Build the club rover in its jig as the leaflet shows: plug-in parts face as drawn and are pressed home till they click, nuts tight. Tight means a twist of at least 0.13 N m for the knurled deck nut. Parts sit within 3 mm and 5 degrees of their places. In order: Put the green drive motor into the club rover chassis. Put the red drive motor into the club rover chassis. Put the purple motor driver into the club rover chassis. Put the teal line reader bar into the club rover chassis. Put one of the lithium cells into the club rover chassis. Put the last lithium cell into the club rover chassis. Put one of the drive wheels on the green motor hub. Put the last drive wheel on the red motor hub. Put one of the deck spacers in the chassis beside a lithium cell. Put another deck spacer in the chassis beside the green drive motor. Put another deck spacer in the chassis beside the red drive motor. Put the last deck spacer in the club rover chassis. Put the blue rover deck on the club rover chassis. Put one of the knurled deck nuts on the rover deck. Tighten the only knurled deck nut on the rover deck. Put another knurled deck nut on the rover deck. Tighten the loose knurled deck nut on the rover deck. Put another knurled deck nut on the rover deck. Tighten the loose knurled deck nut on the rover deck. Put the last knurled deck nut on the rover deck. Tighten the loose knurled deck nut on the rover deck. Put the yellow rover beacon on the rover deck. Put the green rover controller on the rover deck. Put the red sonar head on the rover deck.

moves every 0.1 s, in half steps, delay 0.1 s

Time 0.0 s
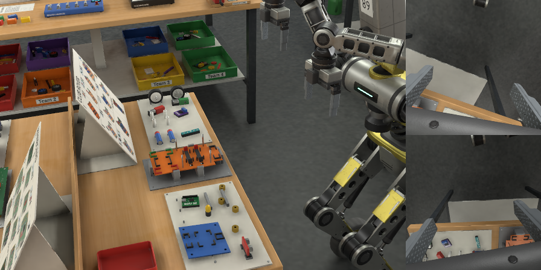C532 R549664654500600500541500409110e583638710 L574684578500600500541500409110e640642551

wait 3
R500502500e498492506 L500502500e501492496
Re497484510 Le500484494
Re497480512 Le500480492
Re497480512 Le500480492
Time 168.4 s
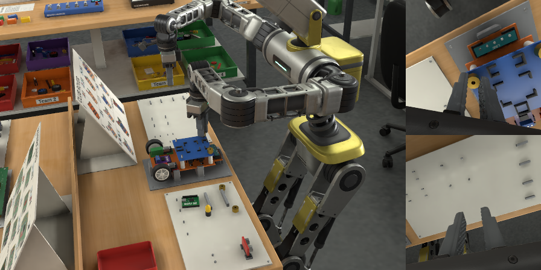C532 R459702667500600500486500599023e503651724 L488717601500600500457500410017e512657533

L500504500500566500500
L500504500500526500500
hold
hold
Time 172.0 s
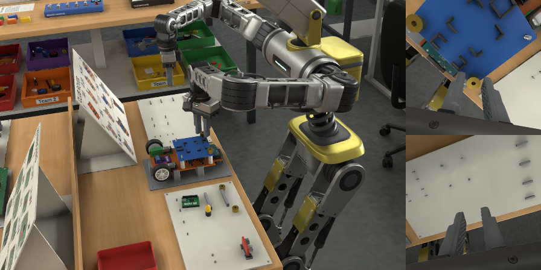C532 R459702667500600500486500599023e503651724 L487717601500600500418500558025e513647535

L500500500500476500500
hold
L500500500500500500488
hold
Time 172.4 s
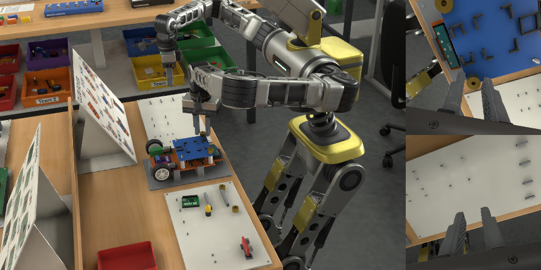C532 R459702667500600500486500599023e503651724 L488717601500600500405500531025e513646535

L500500500
hold
L500500500500508500495
L500500500500546500500
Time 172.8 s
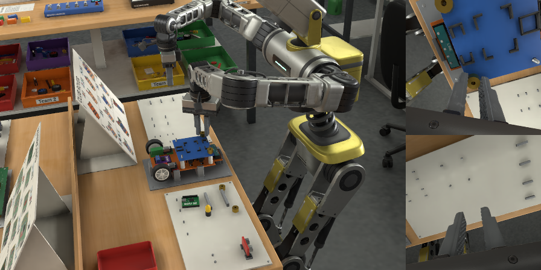C532 R459702667500600500486500599023e503651724 L488717601500600500405500532017e513646535

L500500500500588500500
L500500500500610500500
L500500500500614500500
L500500500500614500500
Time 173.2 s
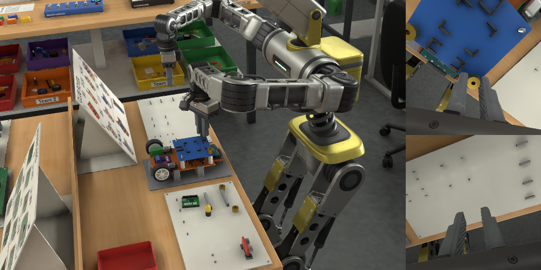C532 R459702667500600500486500599023e503651724 L487717601500600500434500575017e513648535

L500500500500614500500
L500500500500614500500
L500500500500614500500
L500500500500614500500
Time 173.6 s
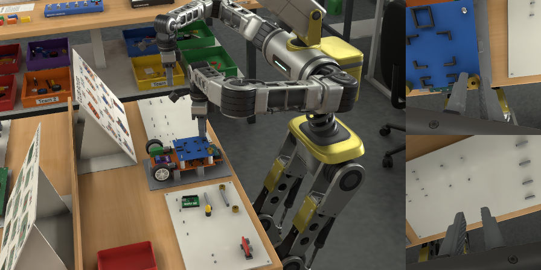C532 R459702667500600500486500599023e503651724 L488717601500600500522500598017e513651534

L500500500500614500500
L500500500500614500500
L500500500500614500500
L500500500500614500500e500500500
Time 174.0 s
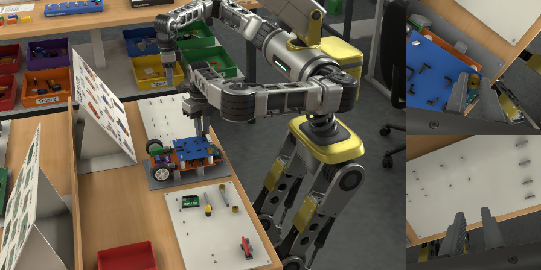C532 R459702667500600500486500599023e503651724 L488717601500600500582500558017e512654534

L500500500500614500500
L500500500500614500500
L500500500500614500500
L500500500500614500500
